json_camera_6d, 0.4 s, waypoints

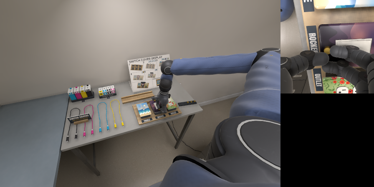R 160 124 913, 0 73 69, -18 -67 72, 0, tips 0 -9 158, 15 14 160, -15 1 157. Base. Head -32 43. Camera 1637, 0 -73 -69
{"arm": {"position": [0.160, 0.124, 0.913], "rotation": [-0.984, 0.124, -0.126, -0.177, -0.675, 0.717], "gripper": 0.000, "thumb": [0.000, -0.009, 0.158], "index": [0.015, 0.014, 0.160], "middle": [-0.015, 0.001, 0.157]}, "base": [0.000, 0.000, 0.000], "head": [-0.557, 0.750]}

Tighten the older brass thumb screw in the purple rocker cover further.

{"arm": {"position": [0.155, 0.124, 0.912], "rotation": [-0.984, 0.124, -0.129, -0.179, -0.676, 0.715], "gripper": 0.013, "thumb": [0.000, -0.020, 0.159], "index": [0.015, 0.018, 0.160], "middle": [-0.015, 0.018, 0.160]}, "base": [0.000, 0.000, 0.000], "head": [-0.557, 0.750]}
